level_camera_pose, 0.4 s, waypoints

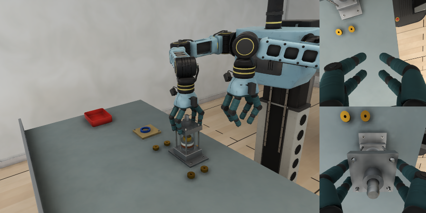R 76 399 798, 0 100 0, 84 -1 54, 74, tips 19 -45 131, 19 45 131, -19 45 132, -19 -45 132. L 228 319 665, 0 100 1, 95 0 30, 22, tips 19 19 131, 19 -19 131, -19 -19 131, -19 19 131. Base. Camera 530, -2 37 93, 100 6 0
R519600450500600500584499554074t500500500i500500500m500500500r500500500 L557580416500600501595500530022t500500500i500500500m500500500r500500500 B500500500

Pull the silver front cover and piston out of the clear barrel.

R519592450500600500584500554059t500516499i500471496m500474497r500526497 Li500499500
